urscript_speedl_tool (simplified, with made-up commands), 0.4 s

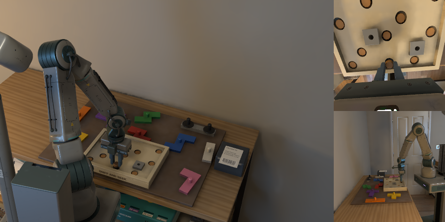R -128 1292 1390, 0 100 0, 93 0 -36, 22. Base. Camera 1363, 3 59 80, 100 -6 0

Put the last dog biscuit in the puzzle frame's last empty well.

speedl(in_tool([-0.001, 0.001, 0.018, 0.00, 0.00, 0.00]), a=5)
rq_move(212)
set_base([0.000, 0.000, 0.000])
